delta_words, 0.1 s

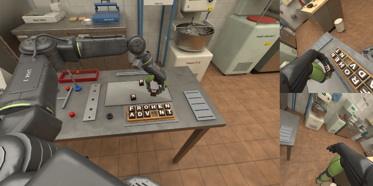R 533 142 67, 0 100 0, 45 0 89, 96, tips 15 -12 123, 21 106 124, 4 106 125, -13 107 122, -28 104 102. L 68 392 389, -9 99 -8, -99 -8 9, 24, tips 15 -27 124, 24 -66 125, 7 -65 125, -10 -43 57, -22 -41 52. Base. Head 27 47. Camera 490, 0 73 69, 100 0 0

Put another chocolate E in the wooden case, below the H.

R right 0 L right 1 down 2 near 19 cw 18 tipleft 1 close 15t501492498i499503499m500503498r500501500l500500500 B500500500
